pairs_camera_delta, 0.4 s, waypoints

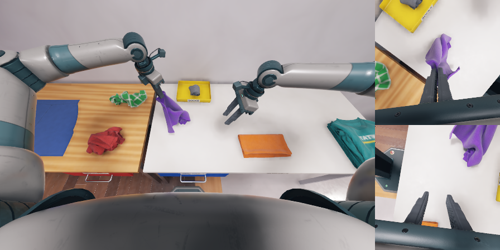R 198 -35 627, -29 52 80, 0 -84 54, 44. L -141 -156 657, 14 41 90, 70 60 -38, 4. Base. Head 0 57. Camera 1568, 0 -54 -84

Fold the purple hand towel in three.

R: position x=-1 y=-15 z=-23 rotation rx=+0.3 ry=-5.0 rz=+3.3 | L: position x=+12 y=-13 z=-94 rotation rx=+1.6 ry=+11.4 rz=+11.8 grip=-4 | base forward=+0 left=+0 turn_left=+0.0 | head pan=-0.1 tilt=+0.0
